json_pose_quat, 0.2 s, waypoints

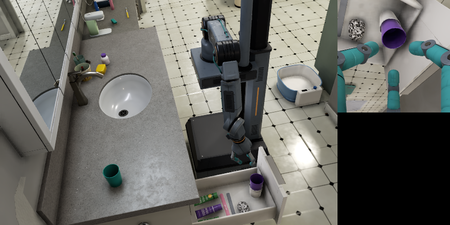R 35 563 259, -25 10 -96, -97 3 25, 47, tips 0 -31 146, 28 16 146, -27 15 146. Camera 364 1446 1486, 1 -73 -68, -98 11 -13
{"arm": {"position": [0.035, 0.563, 0.259], "rotation": [0.057, 0.684, -0.717, -0.122], "gripper": 0.047, "thumb": [0.000, -0.031, 0.146], "index": [0.028, 0.016, 0.146], "middle": [-0.027, 0.015, 0.146]}}

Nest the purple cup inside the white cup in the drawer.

{"done": true}
